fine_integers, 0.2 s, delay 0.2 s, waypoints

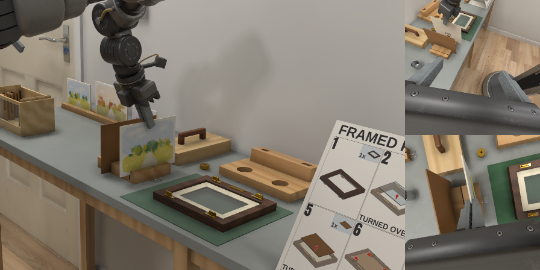R 629 -229 145, 39 -15 -91, -36 -93 0, 2. L 506 125 303, -7 -81 -58, -98 15 -9, 110. Camera -574 -896 525, 88 38 -29, 41 -91 4
62917,-22896,14450,29469,-5423,6518,213,50647,12480,30257,14785,-18123,8570,11000

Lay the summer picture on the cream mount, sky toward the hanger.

60936,-27970,17685,31136,-1435,6458,0,50606,12446,30284,14786,-18130,8573,11000
